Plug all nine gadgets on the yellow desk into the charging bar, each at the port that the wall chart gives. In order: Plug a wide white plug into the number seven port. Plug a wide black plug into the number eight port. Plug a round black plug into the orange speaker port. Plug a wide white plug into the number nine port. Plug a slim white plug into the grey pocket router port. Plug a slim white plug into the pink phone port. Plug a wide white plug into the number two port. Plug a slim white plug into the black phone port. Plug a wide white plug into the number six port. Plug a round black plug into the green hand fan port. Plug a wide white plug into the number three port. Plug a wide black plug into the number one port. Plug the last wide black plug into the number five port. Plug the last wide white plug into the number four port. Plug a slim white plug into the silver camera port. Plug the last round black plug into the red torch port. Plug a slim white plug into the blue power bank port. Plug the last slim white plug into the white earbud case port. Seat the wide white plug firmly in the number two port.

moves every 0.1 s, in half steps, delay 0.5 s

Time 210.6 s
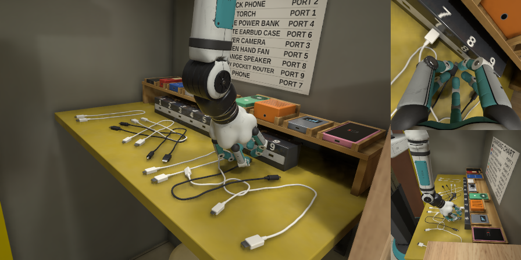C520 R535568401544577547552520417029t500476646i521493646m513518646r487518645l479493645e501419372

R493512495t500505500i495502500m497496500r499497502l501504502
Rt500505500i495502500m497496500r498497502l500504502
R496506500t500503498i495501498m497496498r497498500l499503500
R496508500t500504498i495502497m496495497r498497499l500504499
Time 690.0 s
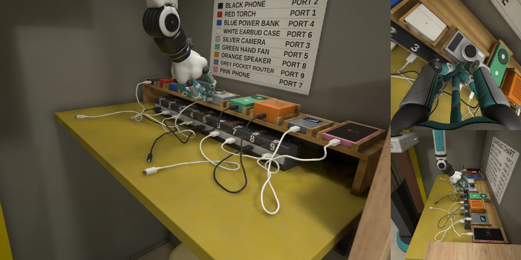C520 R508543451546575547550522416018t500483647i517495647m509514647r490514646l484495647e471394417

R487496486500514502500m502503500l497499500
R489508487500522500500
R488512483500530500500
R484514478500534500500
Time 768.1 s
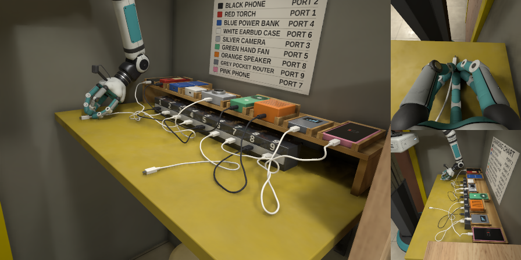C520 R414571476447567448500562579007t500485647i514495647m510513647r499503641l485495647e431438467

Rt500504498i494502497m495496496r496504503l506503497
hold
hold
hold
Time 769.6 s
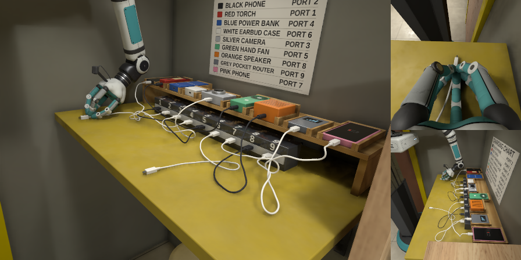C520 R414572476447566447500562578002t500489646i512496646m509510646r500501640l488496646e431439467

R502490496t500499500i502500500m501501500r484518508l499500500
R502488498t500495500i505499500m503504500r482521506l496499500
R500486498t500493500i507498500m504506500r481522505l494498500
R500480498t500494500r483521503
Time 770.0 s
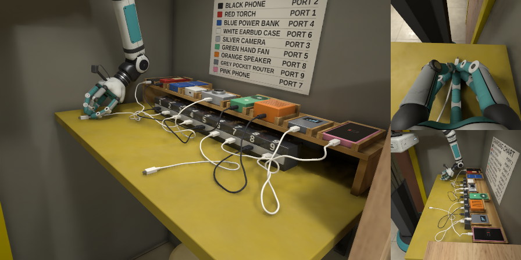C520 R413571475447566447499563578012t500483646i516495646m510514647r497506642l484494646e431437467

R502478498r486518503
R500486496
R500494496r495506501
Rr498502501
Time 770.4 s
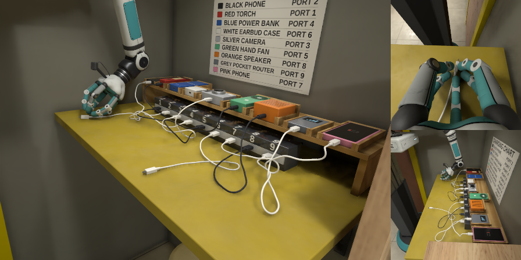C520 R413568475446566447499563578028t500478646i520494646m512517647r487518646l480494646e431434467

Rr500500501
Rr502498501
Rr504496501
R503490494504500500500r505495500
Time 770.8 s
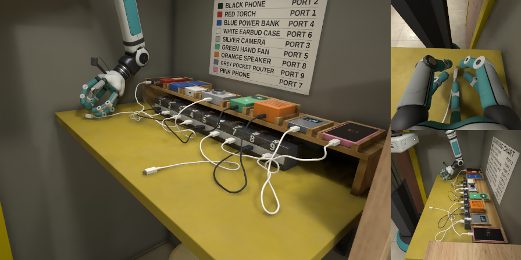C520 R413565475446566447499563578044t500475646i524492646m515520647r476531648l477493646e431431467

R507482489508500499500t500499500i501499500r505495500l499499500
R516470484514498498500r504495498
R522458480518498498500t500498500m501501500l498499500
R525452479522498500500
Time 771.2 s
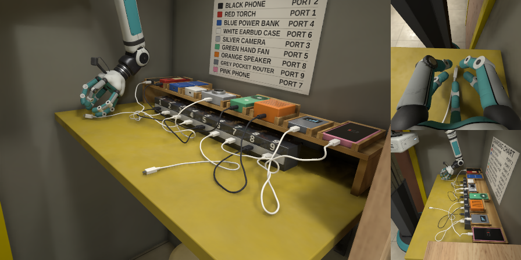C520 R414565475446566447499563578042t500475646i524492646m515521647r478529649l477493646e431431467

R525450475524498501500i501500500m501502500l498500500
R525450475522498500500m501501500
R525452477522496502500t500499500i502500500m501501500
R525452477522496504500m501501500l499500500
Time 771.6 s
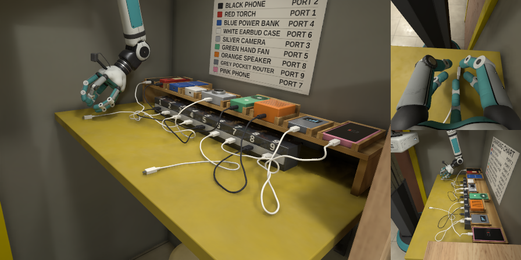C520 R417559472447571453499555584038t500474646i525492646m515521647r483523647l476492646e434420465

R525452477522498504500t500498500i502499500m501501500r499501500l498499500
R525452477522498504500
R523456476520498504500
R518466482516498504500
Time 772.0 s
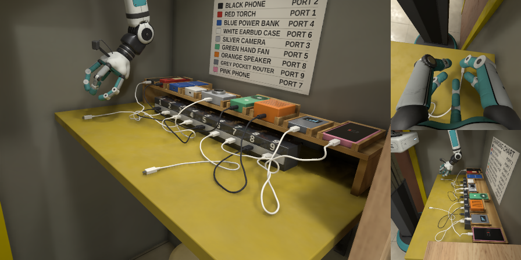C520 R423548468447578466497539592039t500473646i526492646m516522647r484523647l474492646e439404458

R511478489510498503500
R505490494
R500496496
R498498496500500500500
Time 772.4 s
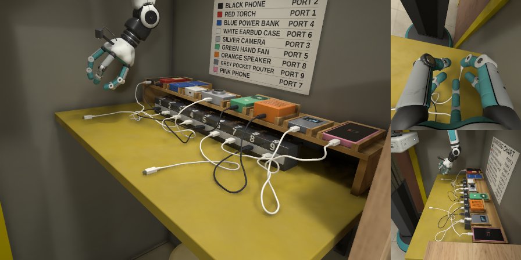C520 R428538464445581478495523597042t500471646i528491646m517523647r483523647l472491646e443392449

hold
hold
R500498498
R500500502502502500500
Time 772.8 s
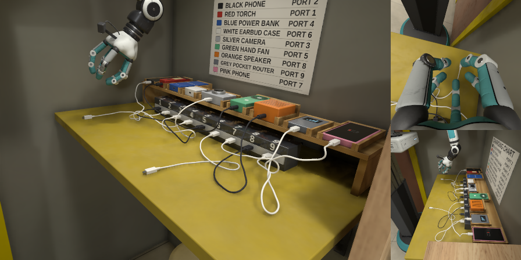C520 R429536463444581481494518598042t500471646i528491646m517523647r483524647l472491646e444389447

R499502506506502499500
R501502510508502499500
R502502514508504497500
R502504518510506497500
R503506523513506495500
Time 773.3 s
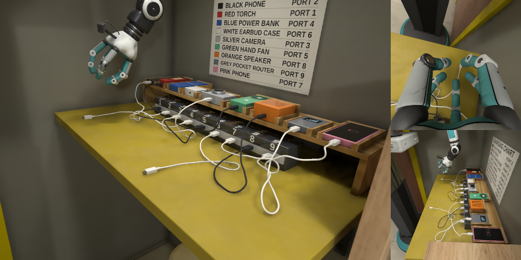C520 R429536463444581482494518598042t500471646i528491646m517523647r483524647l472491646e444389447

R505506525515506494500
R509506527517506494500
R513508530517508492500
R516508532517510490500
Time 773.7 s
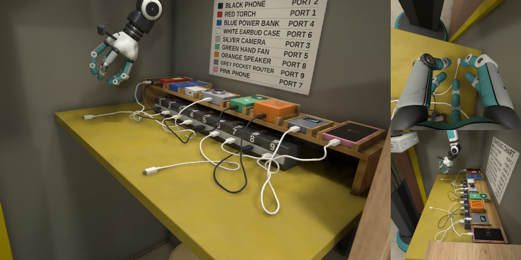C520 R430537467445583489497511599042t500471646i528491646m517523647r483524647l472491646e444389446

R518506532519510488500
R524508533520510486500
R529508529516510482500
R535508528514510479500
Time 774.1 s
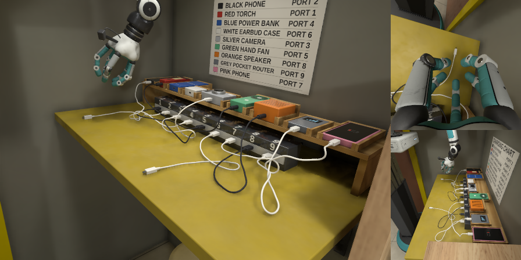C520 R432539474449586501503500600042t500471646i528491646m517523647r483524647l472491646e444388446

R539506525514510479500
R544506521513508477500
R549506516511508475500
R551506510507508475500
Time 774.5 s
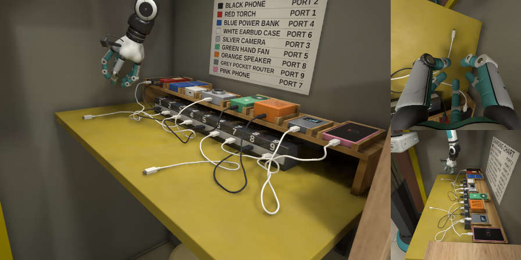C520 R438541482460590516509486599042t500471646i528491646m517523647r483524647l472491646e444388446

R552506504503508474500
R553504498501506474500
R553504490497506473500
R552502484493506475500
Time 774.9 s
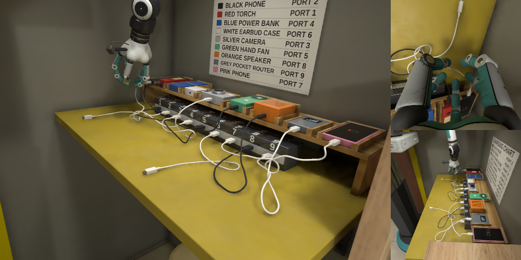C520 R448543488477593527512475596042t500471646i528491646m517523647r483524647l472491646e444388446

R547502477489504477500
R542502470486504478500
R534502466482504482500
R529502459479502486500
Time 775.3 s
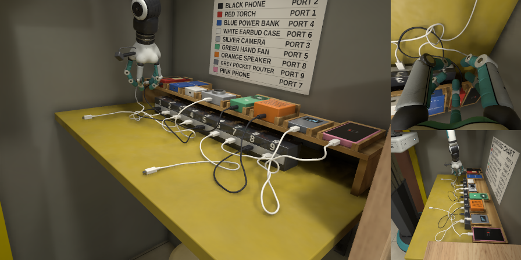C520 R460545488497596528512473595042t500471646i528491646m517523647r483524647l472491646e444387446

R519502456477502491500
R510502451474502495500
R500502446474502501500
R492500449475502505500
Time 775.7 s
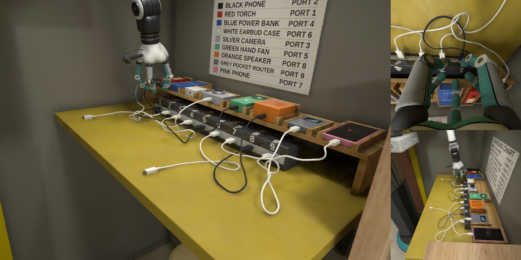C520 R470546482512598517511481598042t500471646i528491646m517523647r483524647l472491646e444387446

R483498452475500509500
R475496455476500513500
R466496460480500516500
R460496463482500520500
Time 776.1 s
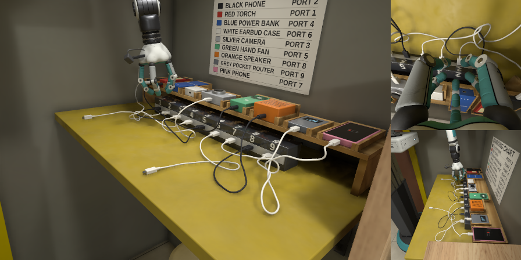C520 R473547471516599500512498599042t500471646i528491646m517523647r483524647l472491646e444388446

R455494469483500522500
R454492477487500525500
R452490482491498527500
R449488486495498528500
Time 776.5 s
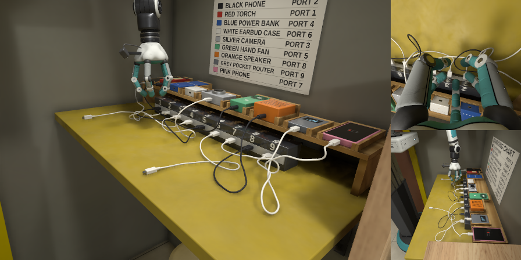C520 R467546461507598483511517598042t500471646i528491646m517523647r483524647l472491646e444388446

R449486492497500528500
R452486499499500528500
R453486503501500526500
R455486505503502527500
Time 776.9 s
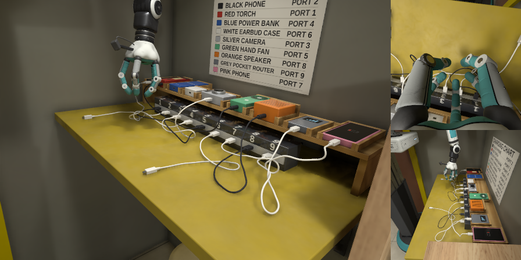C520 R456545456489596473506528596042t500471646i528491646m517523647r483524647l472491646e444388447

R459484507505502525500
R465484510508500521500
R467484510508500519500
R471486511508502519500
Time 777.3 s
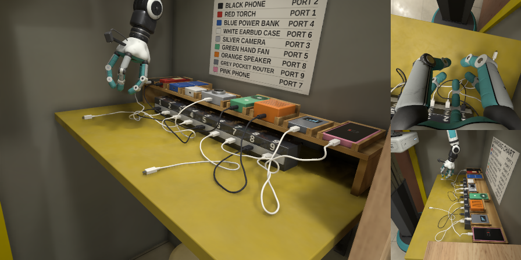C520 R445542456470591471500530595042t500471646i528491646m517523647r483524647l472491646e443388447

R475488509506502517500
R479490508507500513500
R483490508507500511500
R487490507505502509500
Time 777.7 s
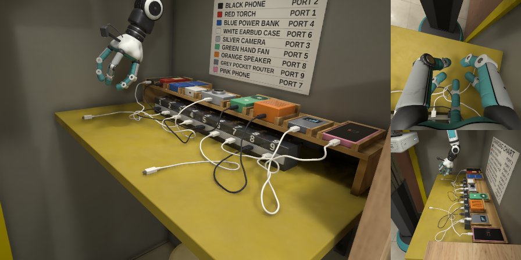C520 R436539459456586476496525597042t500471646i528491646m517523647r483524647l472491646e444388447

R492494503503502506500
R494496499
hold
hold
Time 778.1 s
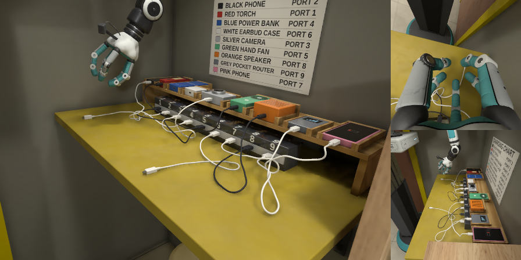C520 R431536462447582480494520598042t500471646i528491646m517523647r483524647l472491646e444389447

hold
R495506506496498500500t500501500i499500500l501500500
R486518513490494501500m499498500r501498500
R475532523484492500500t500502499i497501499m498497498r502497498l503501499
R468542535480490500500t500509496i488504495m492489494r508489494l512504495
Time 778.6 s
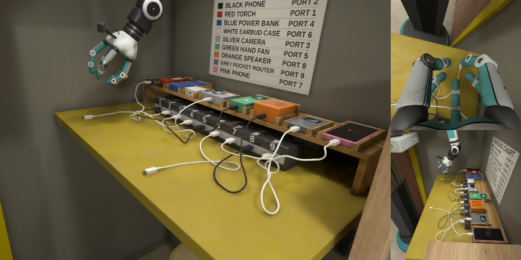C520 R429536463444581481494518598042t500471646i528491646m517523647r483524647l472491646e444389447

R465546540476488501500t500503500i498501500m498498500r502498500l502501500
R465550538476488501500t500502502i498501502m499500502r501499502l502501502
R470552531482490502500t500498501i501500501m501502501r499502501l499500501
R477554524488492501500t500508496i488504494m493490494r507490494l512504494
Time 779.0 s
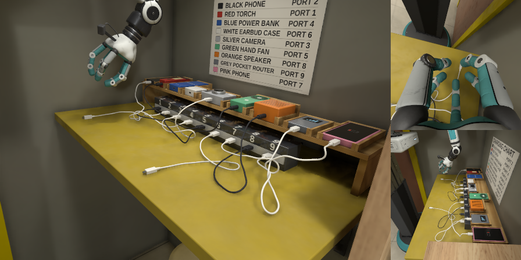C520 R426540466445579473490526596040t500472646i527491646m516522646r484522647l473491646e441395452

R484554514494496499500t500501500i500500501m500500501r500500501l501500500
R491552507i502499502m502502502l498499502
R496540504500500500500
R498526502i503499501
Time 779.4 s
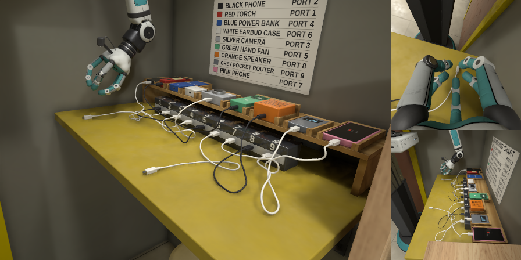C520 R419551474447572455482542589032t500475646i523493646m513519646r486519646l477493646e434413463

R498512500r499501500
hold
hold
R500498496
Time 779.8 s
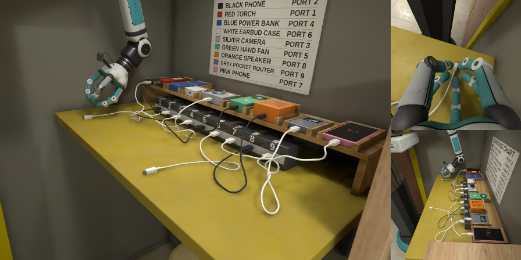C520 R417562477448570451480545587029t500477646i521493646m513518646r487518647l479493646e432426466

hold
hold
R494504495500498500500
R489512495500496500500
R487518494500496500500
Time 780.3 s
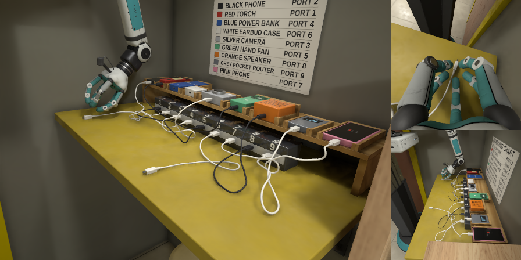C520 R417564477448571451480545587031t500477646i522492647m514519646r486519647l478493647e432427466

R491520495502496500500
R494516495
R498512496t500501500i498501500m499499500r501499500l501501500
R501510494t500505500i495502500m497496500r502497500l505502500
R499512492t500508500i492503500m495494500r503496501l508503500
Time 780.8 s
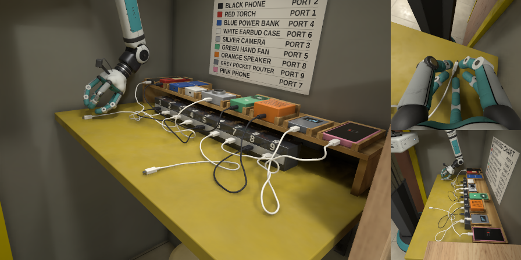C520 R415566476450570450478545586031t500477646i522492647m514519646r486519647l478493647e431430467

R499510492t500508500i495502500m496494500r499499502l505502500
R499508492i495502500m497496500r499499503l505502500
R499506492r497501502
R499506492t500503498i494502497m497496497r499498500l506502497
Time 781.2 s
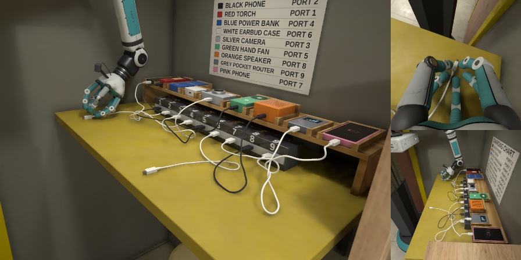C520 R415569476450571451477544587025t500478646i521493647m513518646r491515645l479493647e430432467

R501506494t500506497i490503495m494492495r501495498l511503495
Rt500504498i493502496m495494496r499497499l508503496
R499504492t500504498i493502497m494494496r499496499l508504496
Rt500504498
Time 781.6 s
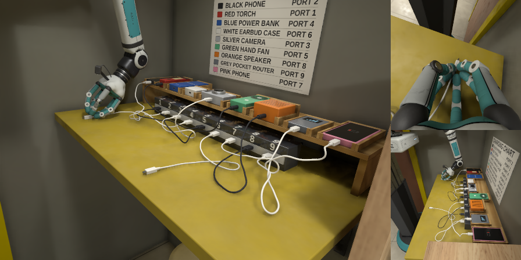C520 R415571476450571451477544587011t500486646i515495647m510513647r496509644l485495647e431433467

hold
Ri495502497
hold
Rr499497499
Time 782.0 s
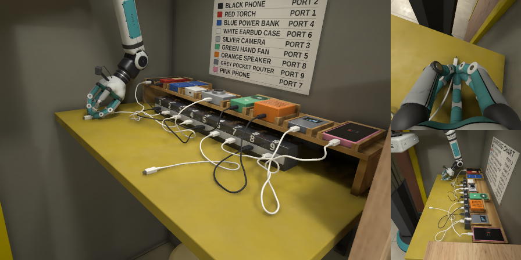C520 R415571476450571451477544587006t500488645i510497645m510510646r498507643l489495646e431434467

hold
Rm493494496
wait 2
R499500494
R499498494
R499496494
R498494496r499496498l508504495
R500492496t500503499i496501498m495495496r499497499l507503496
R500488498t500501500i499500499m496497498r497499500l504502498
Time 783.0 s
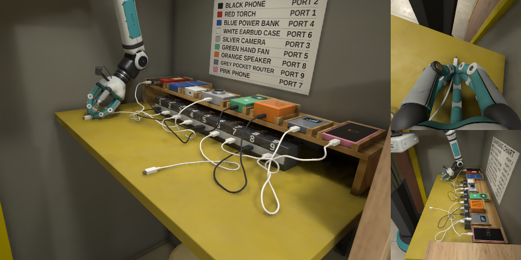C520 R415571476450571451477544587006t500489645i509497645m509510646r498508643l489495646e431434467

R500486498m497498498r497500501
R498488496
R498492496i498500499
R500496498t500502499i497501499m496496498r499498500
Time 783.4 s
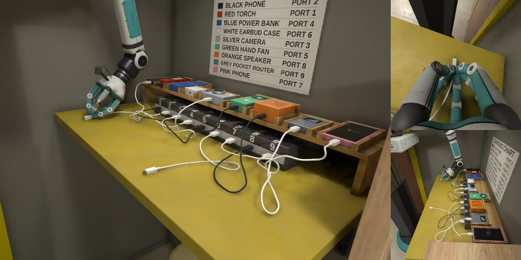C520 R415570476450571450477544587006t500489645i509497645m509510646r497508643l488495646e431433467

Ri496501498m495495497r500497499l506503496
Rt500503498i495501497m495494496r501496498l507503495
Rt500504498i494501497m494494496r501495498l508503495
Rt500504498i494502497m494493495r501495497l509503495
